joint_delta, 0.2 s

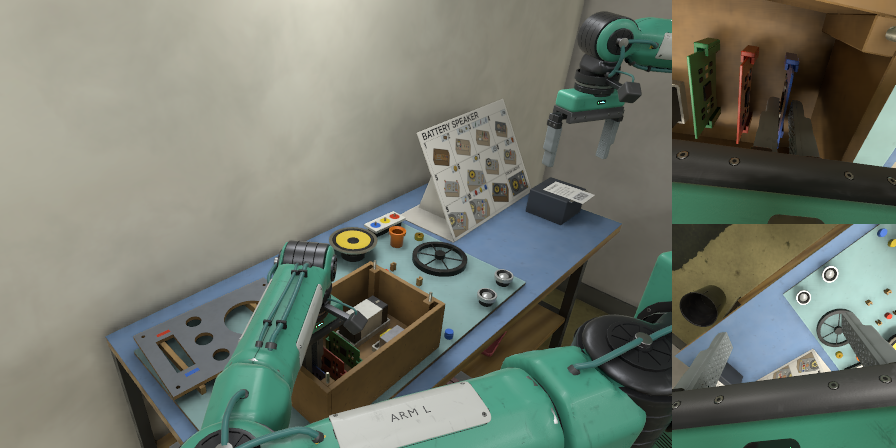R joints 123 24 -93 97 -58 96 -105, 499 -41 352, 0 0 -100, 0 100 0, 110. L joints 95 93 -99 120 88 -87 54, 411 498 71, 0 0 -100, -44 90 0, 11. Torso joints 546. Base. Camera -182 643 716, 82 -26 -51, -30 -95 0

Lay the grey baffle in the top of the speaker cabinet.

L509501515501511480499500
